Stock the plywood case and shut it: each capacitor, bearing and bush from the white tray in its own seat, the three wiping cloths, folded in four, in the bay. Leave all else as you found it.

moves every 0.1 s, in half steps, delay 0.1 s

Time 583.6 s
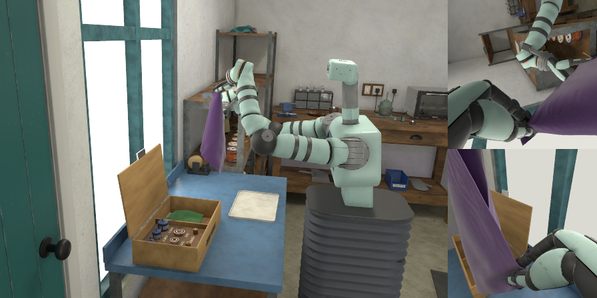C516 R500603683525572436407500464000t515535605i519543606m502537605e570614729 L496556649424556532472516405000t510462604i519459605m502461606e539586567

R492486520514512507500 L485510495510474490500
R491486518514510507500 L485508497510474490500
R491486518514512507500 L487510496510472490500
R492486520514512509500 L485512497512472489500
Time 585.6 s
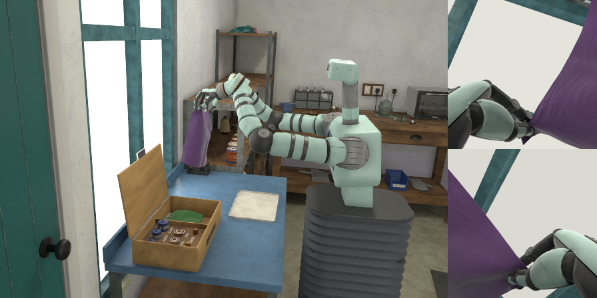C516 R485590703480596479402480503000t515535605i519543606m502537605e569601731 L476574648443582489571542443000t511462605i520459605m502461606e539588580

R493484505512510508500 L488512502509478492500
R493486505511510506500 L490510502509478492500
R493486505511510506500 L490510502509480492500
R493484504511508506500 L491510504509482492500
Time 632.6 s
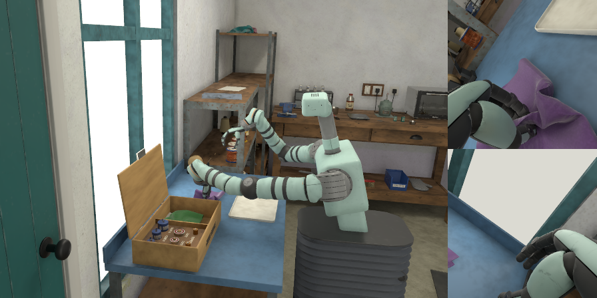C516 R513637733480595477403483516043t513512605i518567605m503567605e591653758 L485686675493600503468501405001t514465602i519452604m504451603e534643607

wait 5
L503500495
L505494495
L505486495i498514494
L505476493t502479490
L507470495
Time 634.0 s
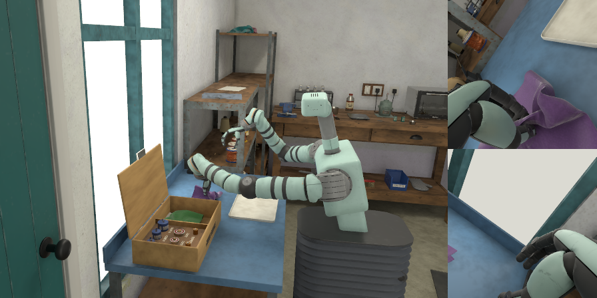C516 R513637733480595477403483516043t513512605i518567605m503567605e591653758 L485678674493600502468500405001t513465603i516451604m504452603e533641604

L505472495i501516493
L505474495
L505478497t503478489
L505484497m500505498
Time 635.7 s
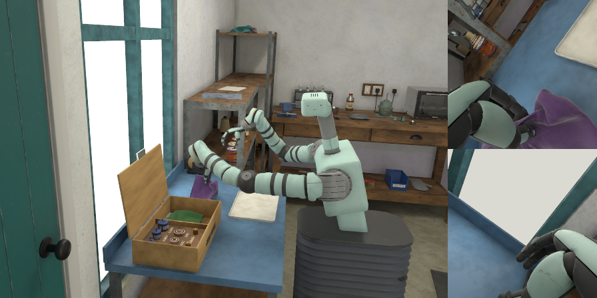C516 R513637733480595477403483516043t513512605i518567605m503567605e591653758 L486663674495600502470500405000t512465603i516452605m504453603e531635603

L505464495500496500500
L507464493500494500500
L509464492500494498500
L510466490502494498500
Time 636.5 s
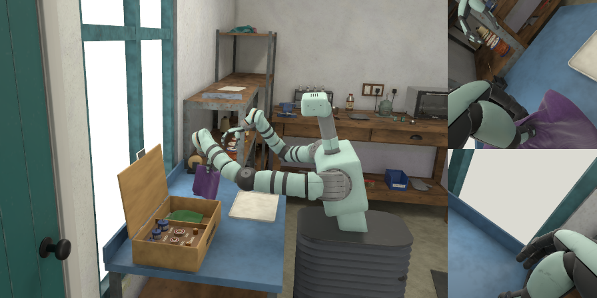C516 R513637733480595477403483516043t513512605i518567605m503567605e591653758 L489649671496600501482500402000t512465603i516452605m504453603e529631597

L515472483500484498500
L515472483500484498500
L515472483501484496500
L513472481501482496500
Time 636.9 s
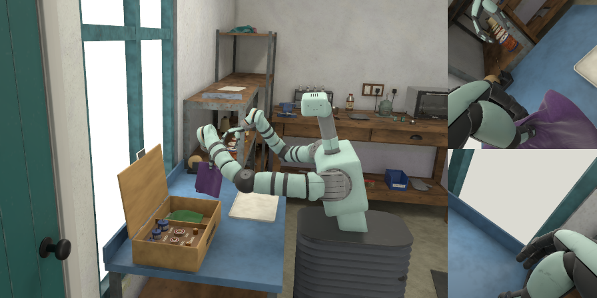C516 R513637733480595477403483516043t513512605i518567605m503567605e591653758 L492643668498600500494500400000t512465603i516452605m504453603e528630591

L515474483500482498500
L513476485500486498500
L511478486500488498500e497486482
L510482488500490498500
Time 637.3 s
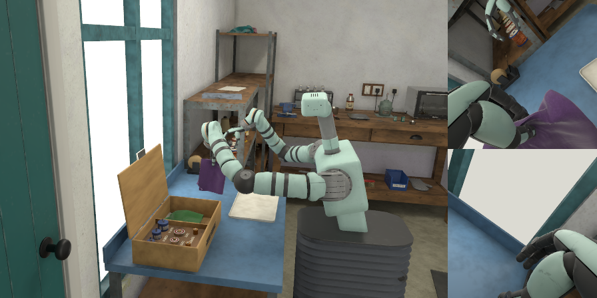C516 R513637733480595477403483516043t513512605i518567605m503567605e591653758 L494639665499600500506500400000t512465603i516452605m504453603e527628586

L506488491500492498500
hold
L504494497
hold
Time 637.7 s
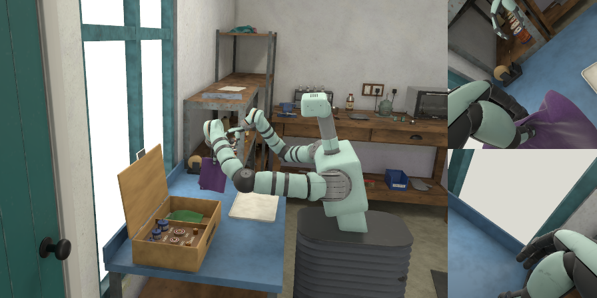C516 R513637733480595477403483516043t513512605i518567605m503567605e591653758 L495637664500600500510500400000t512465603i516452605m504453603e527627584

hold
hold
hold
L500498498
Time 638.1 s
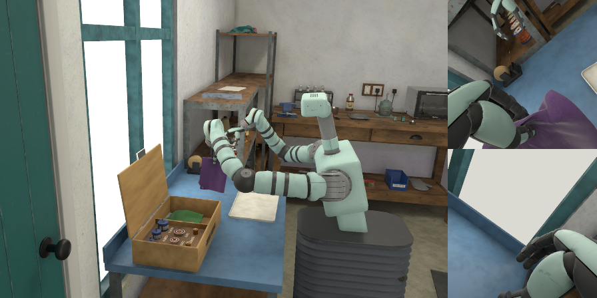C516 R513637733480595477403483516043t513512605i518567605m503567605e591653758 L495637664500600500510500400000t512465603i516452605m504453603e527627584

hold
hold
hold
hold
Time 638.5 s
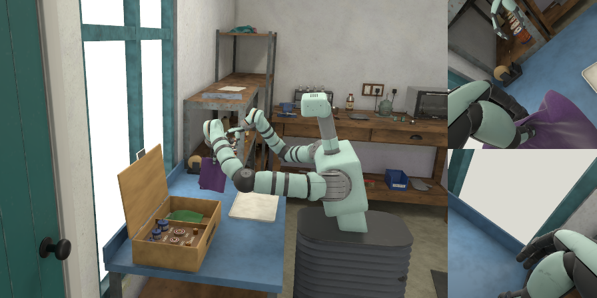C516 R513637733480595477403483516043t513512605i518567605m503567605e591653758 L495638664500600500510500400000t512465603i516452605m504453603e527627585

hold
hold
hold
hold
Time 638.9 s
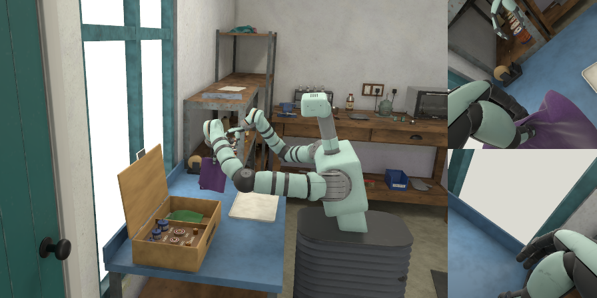C516 R513637733480595477403483516043t513512605i518567605m503567605e591653758 L495638664500600500510500400000t512465603i516452605m504453603e527627585

hold
hold
hold
hold
L506492491500496500500
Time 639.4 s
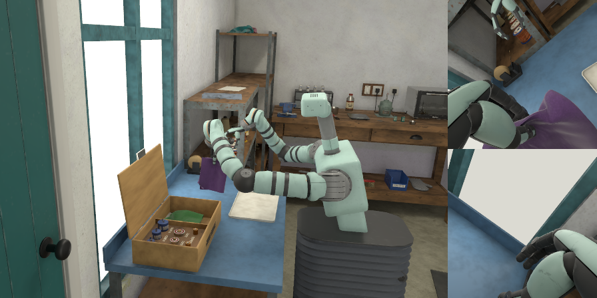C516 R513637733480595477403483516043t513512605i518567605m503567605e591653758 L495638664500600500510500400000t512465603i516452605m504453603e527627585

L511488482500490502500
L517484474502484502500
L520480467502480500500
L522478465500480500500
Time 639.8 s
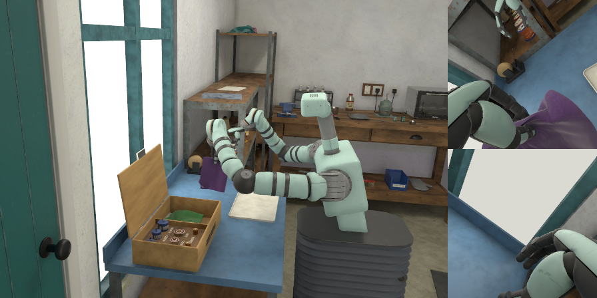C516 R513637733480595477403483516043t513512605i518567605m503567605e591653758 L497635660500600501519501402000t512465603i516452605m504453604e527626577

L522480465500480500500m500505498
L522480465500480498500
L522482465500480498500
L521484461500480500500
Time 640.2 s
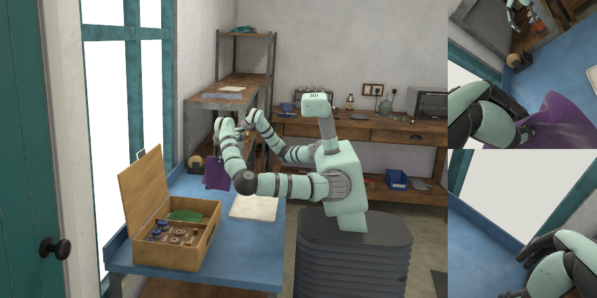C516 R513637733480595477403483516043t513512605i518567605m503567605e591653758 L502631653500600500534500406000t512465603i516452605m504453604e527623568

L520488457500480500500
L519490453500478500500
L519492451500480500500
L519494451500480498500
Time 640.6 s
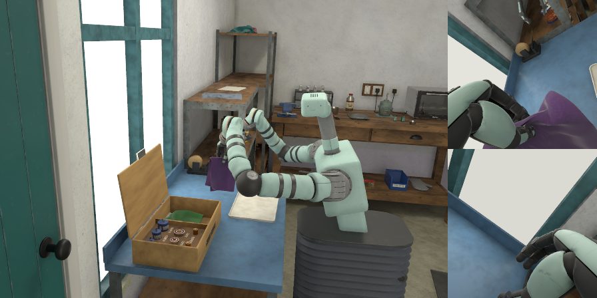C516 R513637733480595477403483516043t513512605i518567605m503567605e591653758 L506630644499600501549501413000t512465603i516452605m504453604e530620558

L519494451500480498500
L519494451500480500500
L519494451500480500500
L519494451498480498500
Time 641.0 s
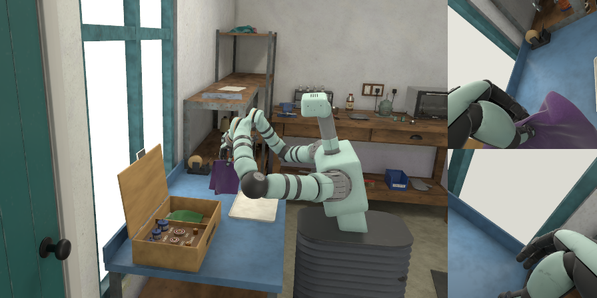C516 R513637733480595477403483516043t513512605i518567605m503567605e591653758 L510629634499600501561501421000t511465603i516452605m504453604e534617547

L519494453498480498500
L519496453500480500500e521494463
L517498452500480500500
L513502451500482500500
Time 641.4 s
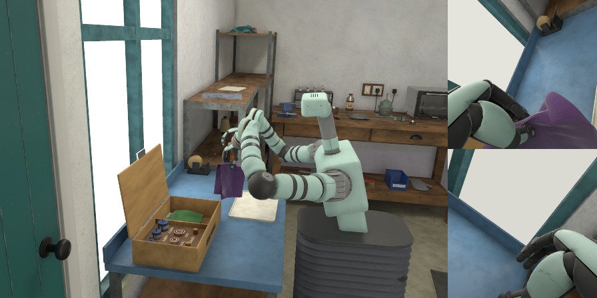C516 R513637733480595477403483516043t513512605i518567605m503567605e591653758 L514629623499600500573501431000t511465603i516452605m504453604e539614538

L511506453500482500500
L507512454500482498500
L505516454498482498500
L503518455498484500500
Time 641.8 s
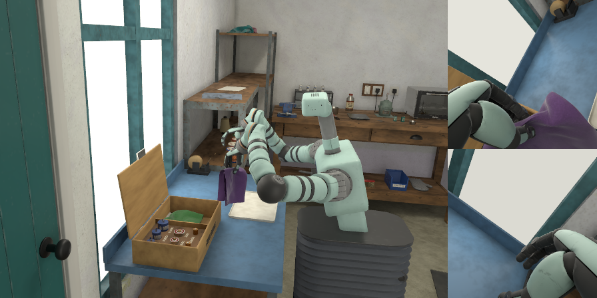C516 R513637733480595477403483516043t513512605i518567605m503567605e591653758 L515631613500600500582501442000t511465603i516452605m504453604e546613529

L503518455500484500500
L502516459500486500500
L501514465500488500500
L503510475500490500500
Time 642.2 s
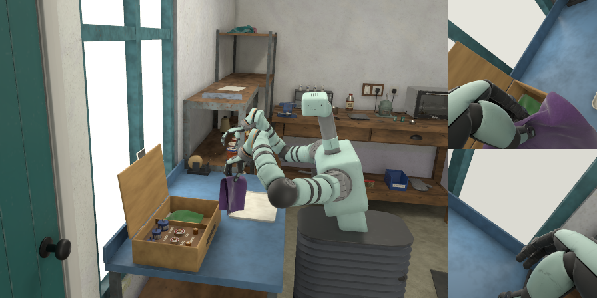C516 R513637733480595477403483516043t513512605i518567605m503567605e591653758 L516636604499600500588501452000t511465603i516452605m504453604e553613522

L502506481498492500500
hold
hold
L502498500
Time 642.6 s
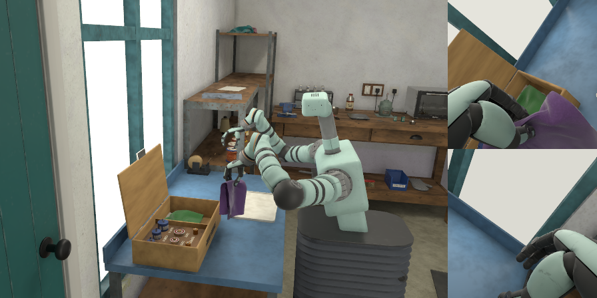C516 R513637733480595477403483516043t513512605i518567605m503567605e591653758 L516637601499600500590501456000t511465603i516452605m504453604e555613521

hold
hold
hold
hold
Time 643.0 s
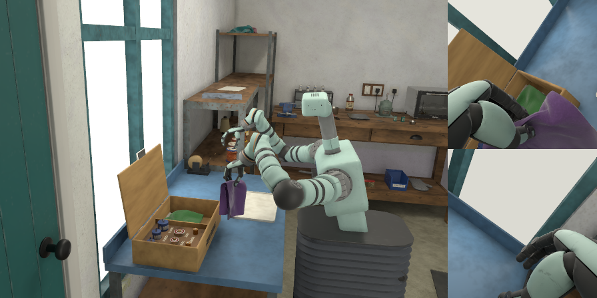C516 R513637733480595477403483516043t513512605i518567605m503567605e591653758 L516637601499600500590501456000t511465603i516452605m504453604e555613520

L502496500
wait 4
L494500501502496500500
L484502503502492502500
L476504505503488504500
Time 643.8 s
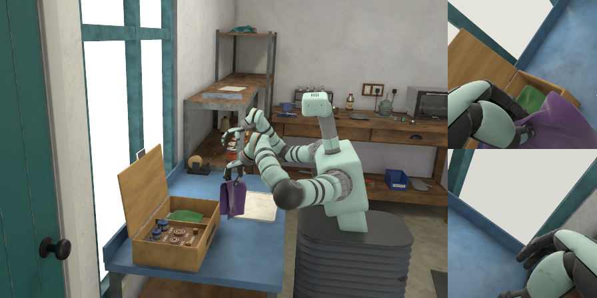C516 R513637733480595477403483516043t513512605i518567605m503567605e591653758 L514638601499600500591501458000t511465603i516452605m504453604e554614521

L471506506503484505500
L467508507501484506500
L467508507501486506500
L467506507503486505500
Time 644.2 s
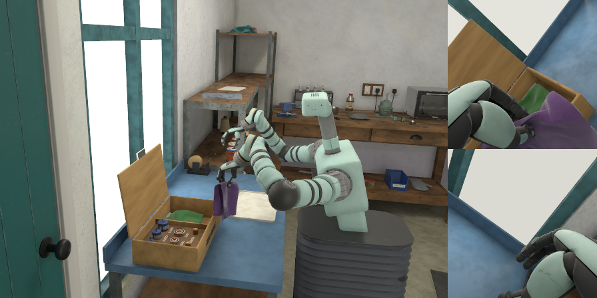C516 R513637733480595477403483516043t513512605i518567605m503567605e591653758 L507640603496600501595504468000t511465603i516452605m504453604e550616524

L467506507503488505500
L467508507501488506500
L469508506501490506500
L468508504501492506500
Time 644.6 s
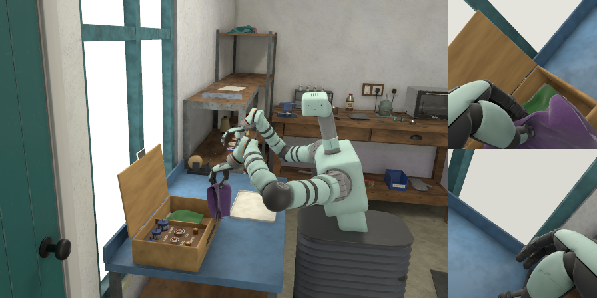C516 R513637733480595477403483516043t513512605i518567605m503567605e591653758 L499642604492600502597508477000t511465603i516452605m504453604e546618528

L468510504501492506500
L469512506501492506500
L468514504501494506500
L470516504501496506500
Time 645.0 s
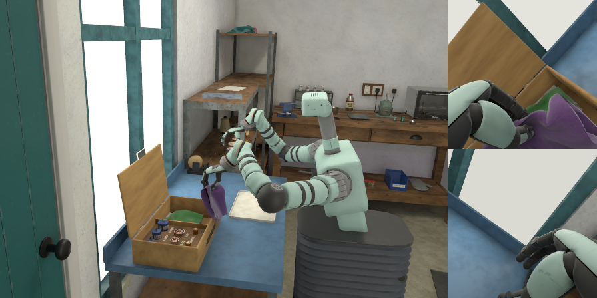C516 R513637733480595477403483516043t513512605i518567605m503567605e591653758 L491645605488599503598512483000t511465603i516452605m504453604e543622531

L472516503501498506500
L473516505501500506500
L472518503501500506500
L472520503
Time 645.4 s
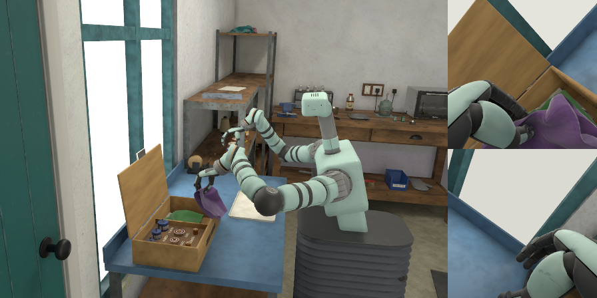C516 R513637733480595477403483516043t513512605i518567605m503567605e591653758 L484649607485599503597516484000t511465603i516452605m504453604e541626533

L473520505501500506500
L473520505501500506500
L472518503501500506500
L474520503501500506500
